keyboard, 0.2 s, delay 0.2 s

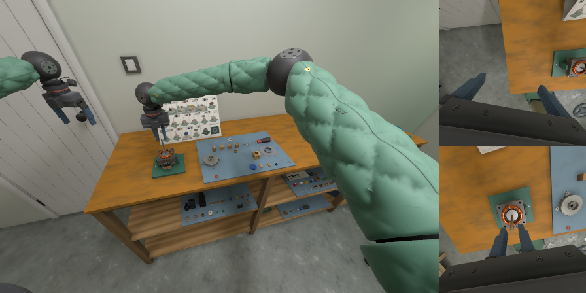R -279 412 576, 0 100 0, 97 0 24, 24. L -596 312 553, 0 100 0, 100 0 -7, 110. Camera 1461, 0 63 78, 100 -1 0

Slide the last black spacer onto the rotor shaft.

R> d49 r4 w1 z3
